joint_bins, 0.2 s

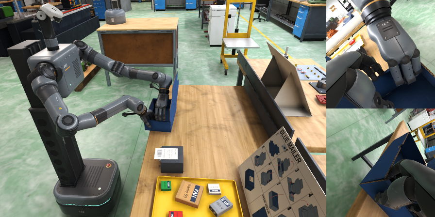R joints 36 47 -51 104 62 -54 -40, 570 -93 45, 30 -11 -95, 8 99 -9, 8, tips 17 44 123, 26 70 124, 6 68 125, -14 68 121. L joints 60 8 -33 52 74 -78 -60, 632 -54 94, -3 -4 -100, 9 100 -4, 55, tips 17 -11 124, 27 -83 124, 6 -81 124, -16 -83 121. Torso joints 675. Base. Camera 763 -1159 843, -8 84 -53, 100 8 -4

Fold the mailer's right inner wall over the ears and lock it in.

128 128 128 128 128 128 128 14 128 127 128 128 128 128 128 128 128 128 128 128 128 128 128 127 128 128 128 152 128 128 128 128 128 128 128 127 128 128 128 128 128 128 128 128
